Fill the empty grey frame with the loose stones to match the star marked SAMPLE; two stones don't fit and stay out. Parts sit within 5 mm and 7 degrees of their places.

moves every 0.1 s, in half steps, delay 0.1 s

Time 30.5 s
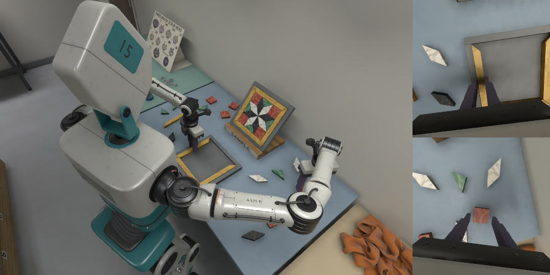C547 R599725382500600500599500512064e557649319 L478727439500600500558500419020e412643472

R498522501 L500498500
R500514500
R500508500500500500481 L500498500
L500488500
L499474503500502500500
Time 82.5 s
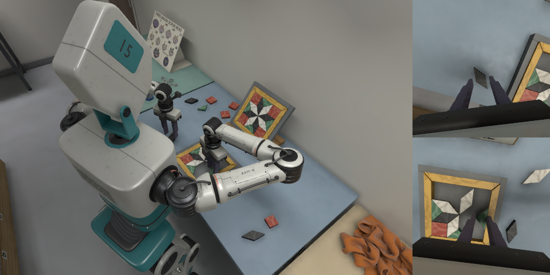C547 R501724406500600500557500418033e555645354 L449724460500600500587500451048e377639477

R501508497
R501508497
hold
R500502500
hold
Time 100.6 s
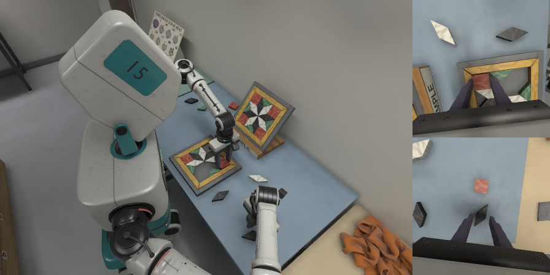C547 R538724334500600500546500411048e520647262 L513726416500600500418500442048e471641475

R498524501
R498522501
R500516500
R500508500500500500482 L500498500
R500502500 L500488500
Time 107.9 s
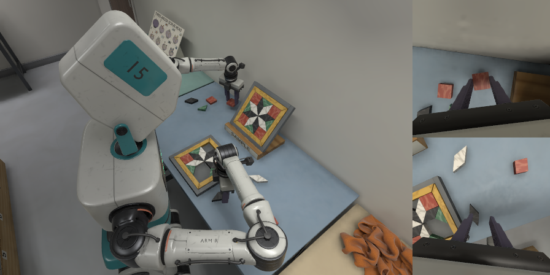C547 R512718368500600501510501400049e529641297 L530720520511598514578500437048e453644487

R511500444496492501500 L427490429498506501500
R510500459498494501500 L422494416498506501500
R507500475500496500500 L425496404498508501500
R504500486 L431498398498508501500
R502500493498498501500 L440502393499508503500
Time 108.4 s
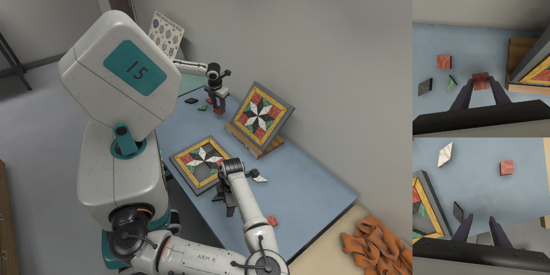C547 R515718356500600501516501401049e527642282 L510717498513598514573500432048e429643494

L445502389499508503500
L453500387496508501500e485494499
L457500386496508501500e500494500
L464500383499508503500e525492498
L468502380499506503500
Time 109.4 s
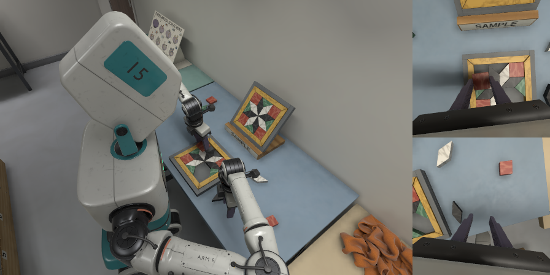C547 R515718355500600500517500401049e527642281 L490718434514598512563500423048e440640492

L490502377498508501500
L494504391498508501500
L497508406498506501500
R500500500 L498512429498504501500
L498512448
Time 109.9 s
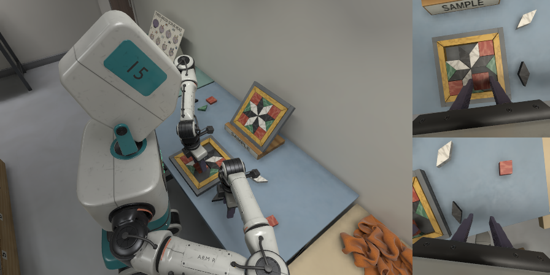C547 R515718355500600500517500401049e527642281 L488719407514598512559501419048e473635473

L500512468498502501500
L501512483
L499508492
L501504496
L501502497
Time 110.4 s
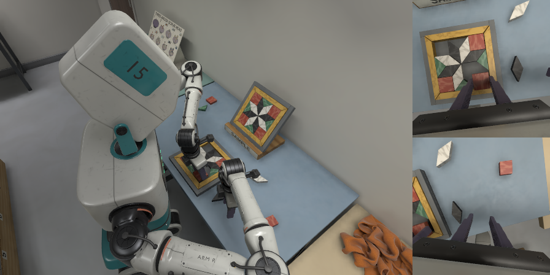C547 R515718355500600500517500401049e527642281 L487722399514598510557501418048e480637465

hold
L500500500
hold
L500500500
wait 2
L500500500
L503502501
L503504501500502500500
L502506499
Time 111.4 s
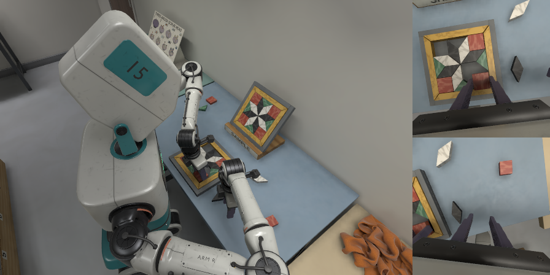C547 R515718355500600500517500401049e527642281 L488723399514598510557501418048e480638465

L502508499
L499508498e504498492
L499506498
L499504498
R500500500 L499506498
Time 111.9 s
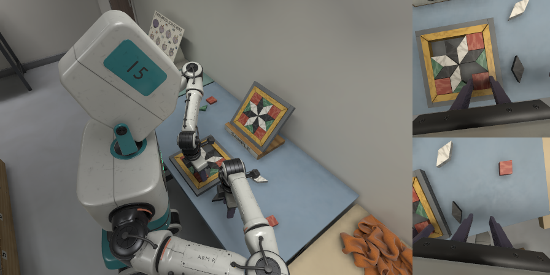C547 R515718355500600500517500401049e527642281 L488725399514598510557501418048e481638464

hold
hold
L500500500
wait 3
L500500500500500500510
L500500500500500500506
hold
hold
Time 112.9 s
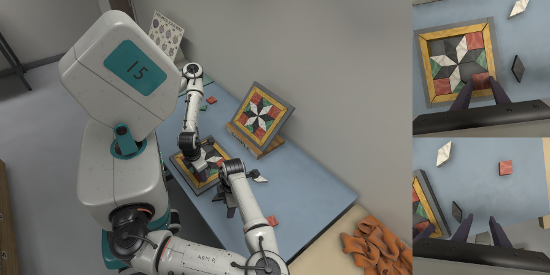C547 R515718355500600500517500401049e527642281 L488725398514598510557500418049e481639464

hold
hold
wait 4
L500494500
L500484500
R497500509 L501476508
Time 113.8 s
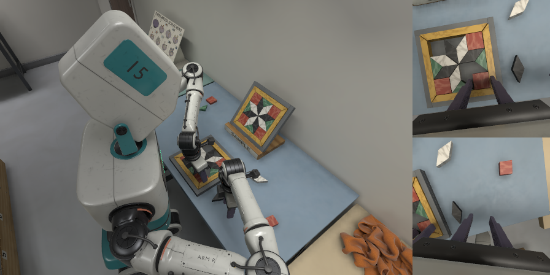C547 R515718355500600500517500401049e527642281 L488724398514598510557500418054e481639464

R493500523 L502472527
R488502546 L506476551498498501509
R480504569 L508484571499498503500
R478508576 L509490594499500503500
R481514565 L511494612497500503500
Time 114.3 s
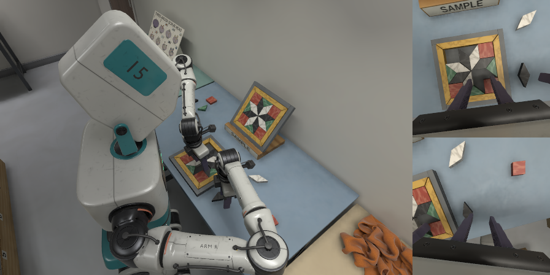C547 R512718367500600500517500401049e529642292 L489718411513599509557500418054e470636475

R486516547 L511498620497498505500
R492516528 L512500622499498504500e380514551
R496516514502500499500 L514500622
R498514507 L514500622499498503500
R499508504 L513500624499498504500
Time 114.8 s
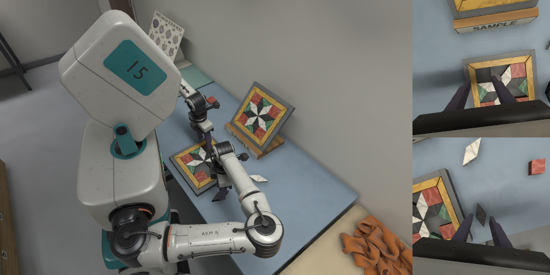C547 R509723376500600500517500401049e530645305 L493718444510599506558499418063e436640493

R501504502 L513500624499498504500
L515500623499500504500
L515500623
L515500623501498502500
L513500624499498504500
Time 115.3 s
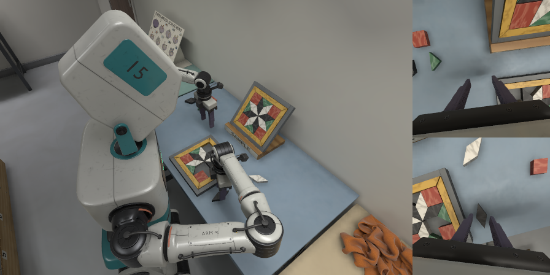C547 R509724377500600500517500401049e530646305 L496718475507600504558499419063e420645495

L515500623499498504500e512492498
L517500623e523486499
L517498623501500502500e535492499
L517498623499500504500
L516502615
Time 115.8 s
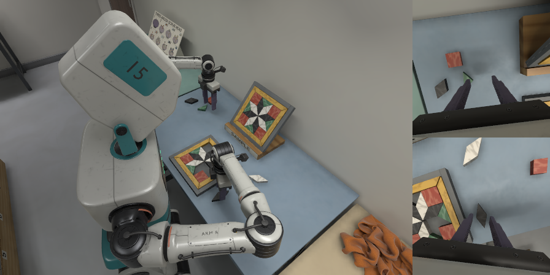C547 R509724377500600500517500401049e530646305 L499718513503600500560499420063e423644495

L515504598501498502500
L511508579
L510512558503500501500
L510516539
L507518523503500501500
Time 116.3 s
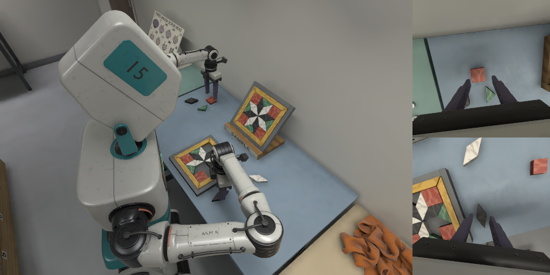C547 R509724377500600500517500401049e530646305 L501720535501600499560499420063e439645492

L504516511
L504512505
L503508503
hold
L500502500
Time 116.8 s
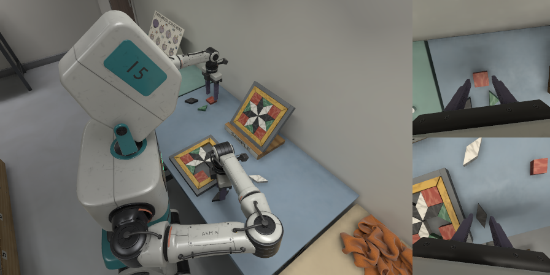C547 R509724377500600500517500401049e530646305 L502724538500600500560500420063e444647491

hold
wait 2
R499512498
R497522499
R497526499
R499522498
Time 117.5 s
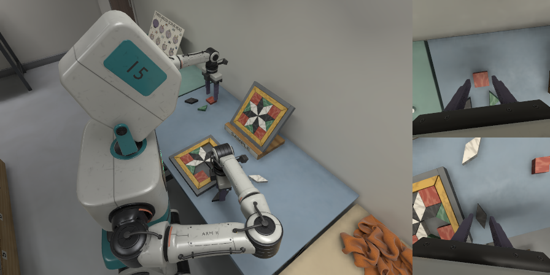C547 R509726376500600500517500401049e530647305 L502724538500600500560500420063e443647491

R499514498
R500508500500500500481
hold
hold
hold
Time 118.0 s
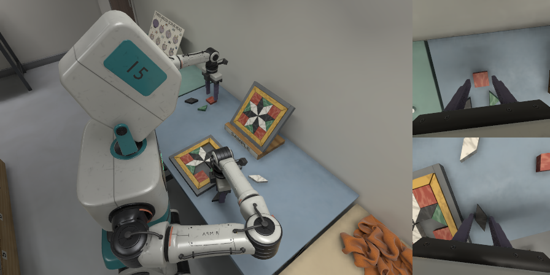C547 R509730376500600500517500401047e530649305 L502724538500600500560500420063e443647491

R500496500
R500482500
R499466503500500500494
R492458513500496500500
R481458527500490500500
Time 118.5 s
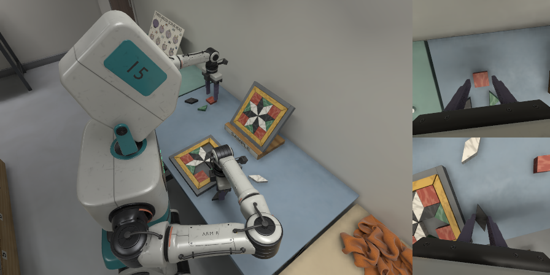C547 R509726376500600500517500401034e530647305 L502724538500600500560500420063e443647491

R469466548500482500500
R456478565500476500500
R445488579500472500500
R440494587500468500500
R442500582502470499500
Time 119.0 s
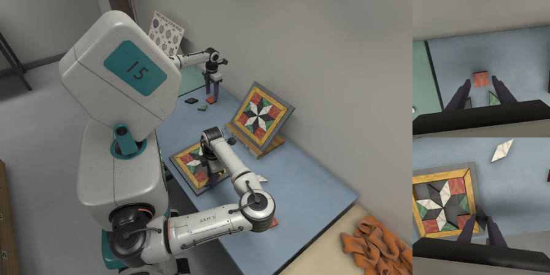C547 R499718391500600499535500406034e527644322 L502724538500600500560500420063e443647491

R451506570502474499500
R464510552502482499500
R476512537502488499500
R486512523503492501500
R492512513503494501500
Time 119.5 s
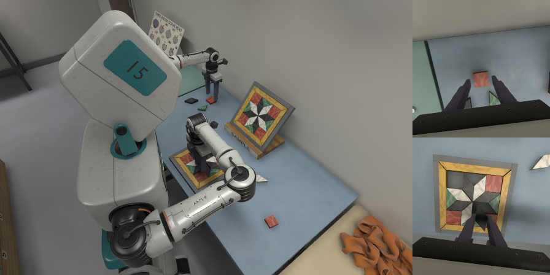C547 R487720408500600499554499416034e519645341 L502724538500600500560500420063e443647491

R496508506
R499506503
hold
hold
R500500500
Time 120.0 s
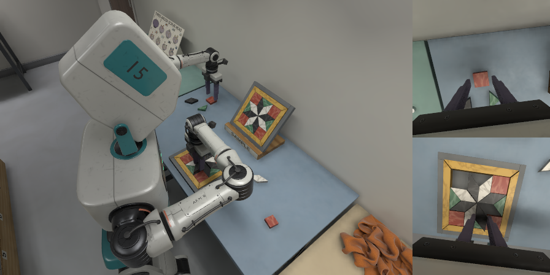C547 R485722410500600500556500417034e518647342 L502724538500600500560500420063e443647491

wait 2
R500502500
R497504499
R497506499
R497508499
R500508500
R500508500
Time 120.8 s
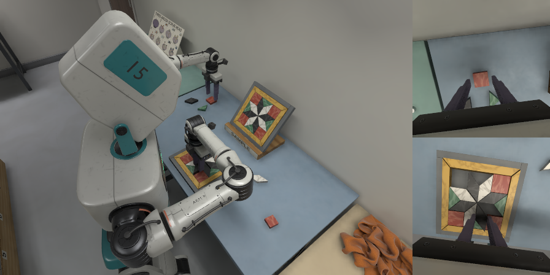C547 R485724410500600500556500417034e518647342 L502724538500600500560500420063e443647491

R501508502
R501508502
R500506500
hold
R500502500
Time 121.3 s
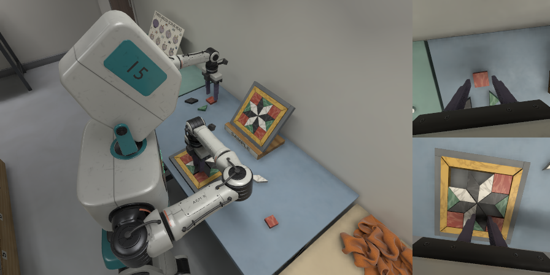C547 R485726410500600500556500417034e518649343 L502724538500600500560500420063e443647491

hold
hold
hold
R500500500500500500510 L497512499
R500500500500500500506 L495522497
L496526499
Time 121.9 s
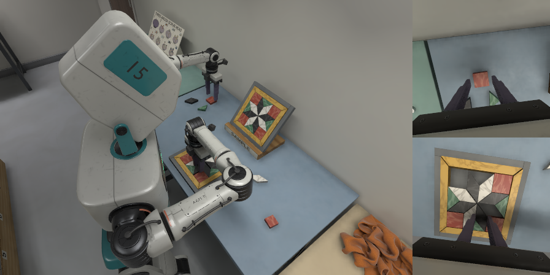C547 R485726410500600500556500417034e518649343 L502725538500600500560500420063e443648491

L500522500
L501514497
R500498500 L499508498500500500481
R500488500
R502476499500498500500
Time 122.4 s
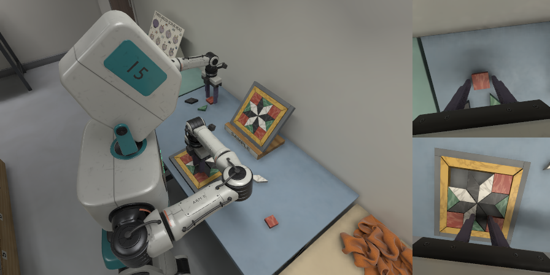C547 R485726410500600500556500417040e518649343 L501730537500600500560500420063e443650491

R513470496500490500500
R525470494500480500509
R539478492500468500500
R556486490500458500500 L501498502500500500494
R570492488500446500500
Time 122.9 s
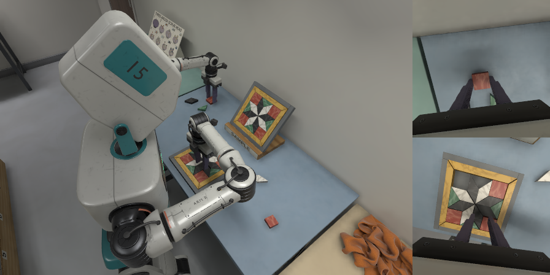C547 R490719409500600501568500427040e520645339 L501730537500600500560500420048e443650491

R579496485500438500500 L502496499
R583498484499436498500 L499482498
R583500484499436498500 L499466496e494480502
R583500484500434500500 L499458484e480474504
R583500484500434500500 L499456465e467478509
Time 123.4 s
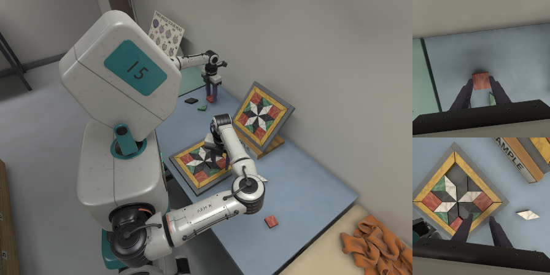C547 R512718405500600500597500475049e524646331 L501726537500600500560500420048e442648492

R583500484499434498500 L496466441e453484511
R583500484499434498500 L493478418e444488510
R583500484499434498500 L493488399498502501500e450494508
R581500484500436500500 L492494385e458500505
R572504487500444500500 L492498378e465500503
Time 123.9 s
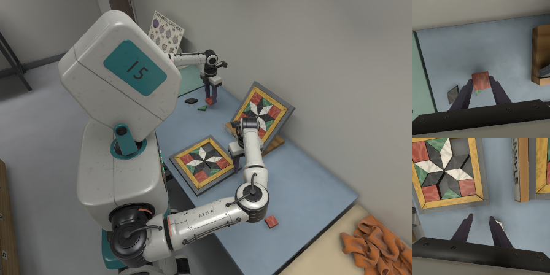C547 R535718400500600500593500537049e526647326 L500718519500600501560501420048e429643494

R560508489501452497500 L492500377
R546510492501462497500 L492500378496502501500
R534514493499474498500 L492500378
R520516498499484498500 L492500378498502501500
R512516498499490498500 L492500378
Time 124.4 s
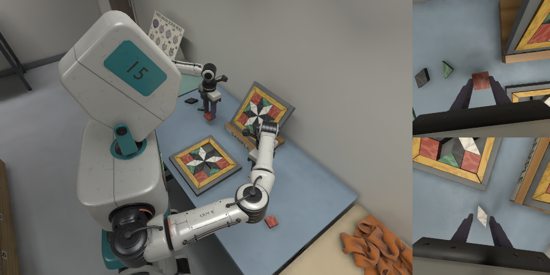C547 R550720397500600500570500571049e525649327 L498718486500600501559500419048e424644495

R506514498 L492500377e534484495
R502512499 L492502378496502501500
L493504393
R500502500 L496508409498502501500
L497510432
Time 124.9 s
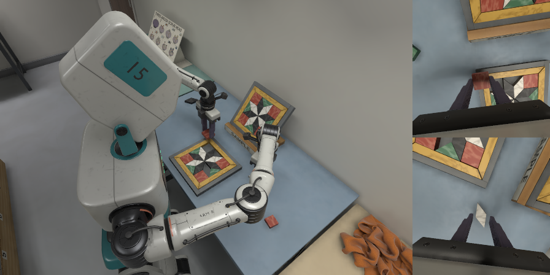C547 R552723397500600499567500574049e525651327 L496718454500600501558500418048e433641493

L497512453
L498512469
L500512481
L499508492
L499506498
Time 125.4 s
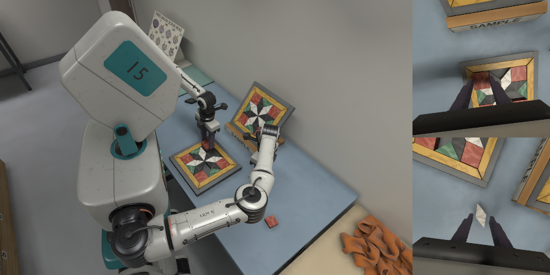C547 R552724397500600500567500574049e525651327 L496721441500600500557500418048e441641491

hold
hold
L500500500
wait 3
L501502497
L501506497500502500500
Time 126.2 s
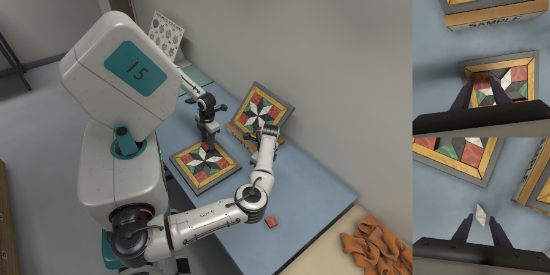C547 R552723397500600500567500574049e525651327 L495722441500600500557500418048e441641491

L500508500
L500508500
L500508500
L500508500
L498508501
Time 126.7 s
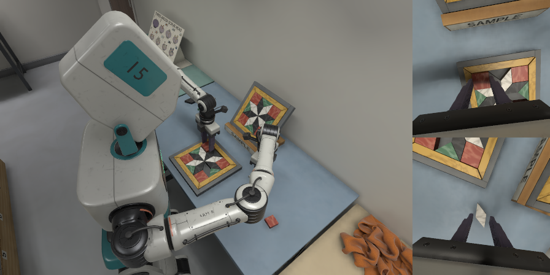C547 R552723397500600500567500574049e525651327 L496724441500600500557500418048e442642491

L498506501
L500504500
hold
hold
hold
